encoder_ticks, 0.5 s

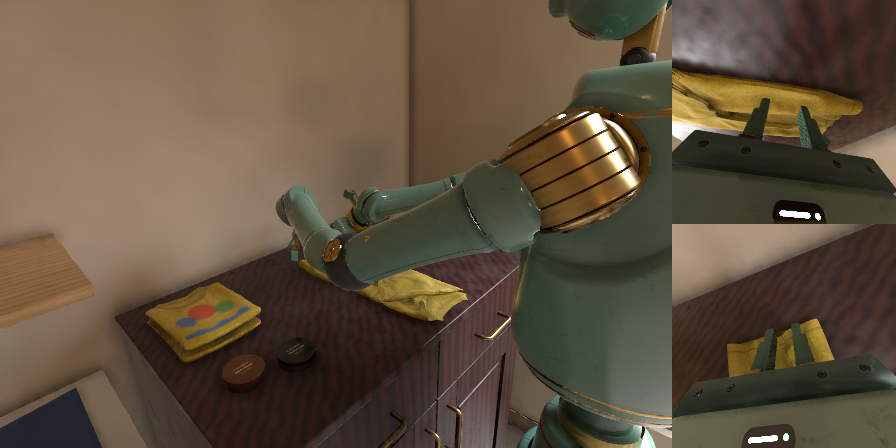R joints 65 1 -71 48 34 -56 -101, 697 -20 46, 73 9 -67, 0 -99 -13, 22. L joints 59 12 -41 56 92 -99 -36, 593 89 48, 6 -44 -90, 100 0 6, 39. Torso joints 403. Base. Camera -73 672 487, 69 -64 -35, -70 -72 -6
2785,2056,1243,2591,2439,1408,898,22,2717,2180,1581,2680,3093,916,1641,39,403,0,0,2048

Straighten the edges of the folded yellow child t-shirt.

2787,2067,1247,2606,2456,1400,885,9,2720,2184,1574,2696,3084,910,1651,9,403,0,0,2048
